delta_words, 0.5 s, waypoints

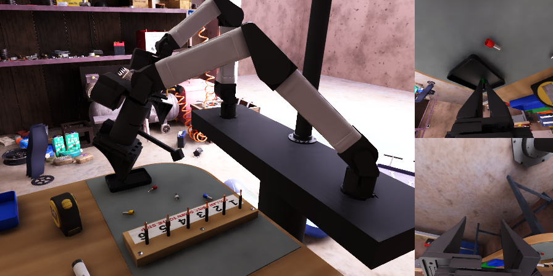R -183 344 1030, -27 93 -27, 75 3 -66, 75. L -197 364 641, -47 88 3, -11 -2 -99, 9. Camera 382, 0 38 93, 100 -1 0

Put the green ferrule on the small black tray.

L left 5 away 1 tipleft 1 close 1
